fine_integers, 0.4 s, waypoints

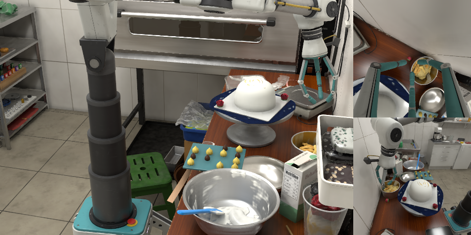R 755 -47 986, 23 -13 -96, -15 -98 10, 36, tips 0 -25 200, 21 12 200, -21 12 200. Base. Camera 475 -1476 1628, -12 88 -46, 99 13 -1
75508,-4654,98621,29929,-2042,3688,3611,0,-2461,19969,2135,1174,19998,-2109,1225,19980,0,0,0

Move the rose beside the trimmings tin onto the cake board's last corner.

76703,-5690,87987,29699,-3106,4173,3626,0,-2501,19962,2138,1187,19993,-2113,1239,19975,10,-13,0
